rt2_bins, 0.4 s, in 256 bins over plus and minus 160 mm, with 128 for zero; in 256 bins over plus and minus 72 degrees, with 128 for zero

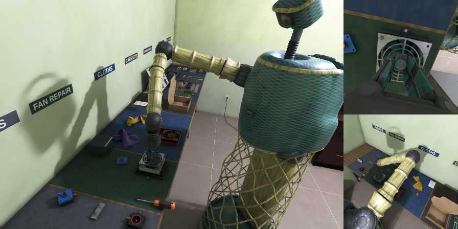R 668 -176 97, 1 1 -100, -74 67 0, 25. Base. Camera 941 659 858, -36 -80 -48, -92 38 6

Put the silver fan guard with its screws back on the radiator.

0 127 128 120 128 128 128 252 128 128 128
